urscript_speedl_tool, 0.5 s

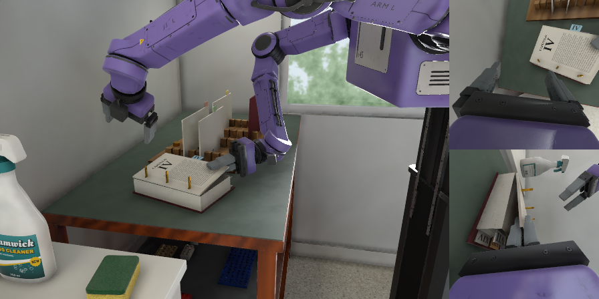R -37 369 889, -86 14 -50, -8 -99 -14, 8. L -223 227 810, -21 76 62, 87 44 -24, 94. Base. Camera 436, 0 34 94, 100 1 0

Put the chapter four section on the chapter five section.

speedl(in_tool([0.000, -0.001, -0.027, 0.01, 0.00, 0.00]), a=5) # right
rq_move(193) # right
speedl(in_tool([0.000, 0.000, 0.000, 0.00, 0.00, 0.00]), a=5) # left
rq_move(0) # left
set_base([0.000, 0.000, 0.000])
